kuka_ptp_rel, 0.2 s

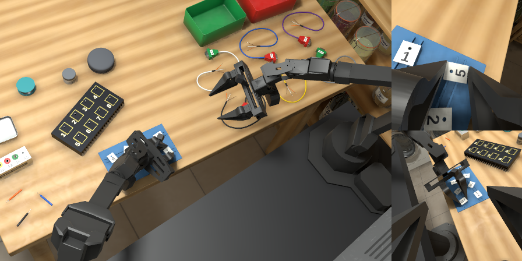R joints 34 -16 132 68 33 94, 314 -172 217, 26 79 -56, 95 -32 -2, 66. L joints 55 39 90 61 23 98, 341 -54 20, 6 -69 -72, -100 -9 0, 25. Camera -91 394 1446, 28 -35 -90, -58 -80 13

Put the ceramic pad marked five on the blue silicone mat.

L: PTP_REL {A1 -0.01, A2 0.40, A3 -0.04, A4 0.74, A5 -0.09, A6 -0.73}
L: GRIP(21.6)
